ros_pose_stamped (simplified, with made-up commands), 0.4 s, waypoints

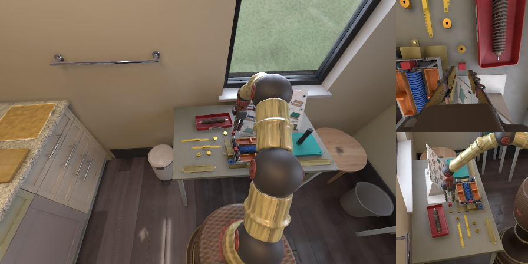R 655 -264 85, -1 0 -100, 98 -21 -1, 32. Base. Camera 53 167 951, 58 -16 -80, -27 -96 0
pose: {position: {x: 0.6555, y: -0.2641, z: 0.0845}, orientation: {x: -0.777, y: -0.629, z: 0.002, w: 0.003}}
gripper: {position: 0.0325}
base: {forward: 0.0000, left: 0.0000, turn_left: 0.000}

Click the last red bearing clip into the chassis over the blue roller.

pose: {position: {x: 0.6551, y: -0.2636, z: 0.0596}, orientation: {x: -0.777, y: -0.629, z: 0.000, w: -0.001}}
base: {forward: 0.0001, left: 0.0000, turn_left: 0.000}
